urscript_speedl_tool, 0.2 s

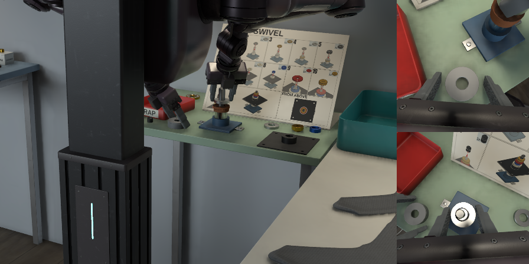R 81 466 1730, -8 85 52, 99 0 15, 45. L -45 539 1722, 45 85 27, 50 0 -86, 77. Base. Camera 560, 1 32 95, 100 -3 0

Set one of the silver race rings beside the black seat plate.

speedl(in_tool([0.089, 0.002, -0.147, 0.00, 0.00, 0.00]), a=5) # right
rq_move(172) # right
speedl(in_tool([0.002, -0.001, -0.002, 0.00, 0.00, 0.00]), a=5) # left
rq_move(77) # left
set_base([0.000, 0.000, 0.00])
